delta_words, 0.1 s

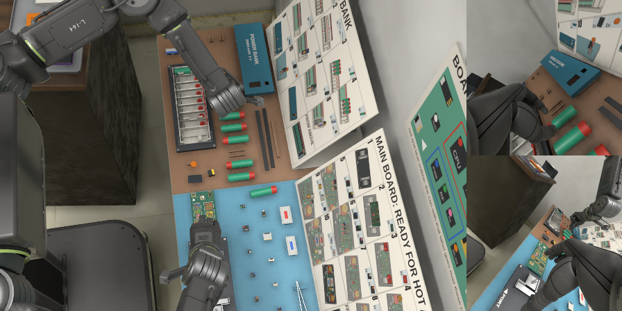R -58 1205 311, 0 100 0, -7 0 100, 81, tips 13 -10 103, 18 89 104, 3 90 105, -11 90 102, -24 88 86. L -3 1242 699, 0 100 0, 13 0 -99, 12, tips 13 -22 104, 13 -57 105, 5 -37 62, -8 -34 55, -18 -32 50. Base. Camera 2140, 1 92 40, 100 -1 0

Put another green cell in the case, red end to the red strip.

R right 0i500500500 L right 5 down 1 away 1 tipaway 0 close 1t500500500i500500500r500500500l500500500 B500500500
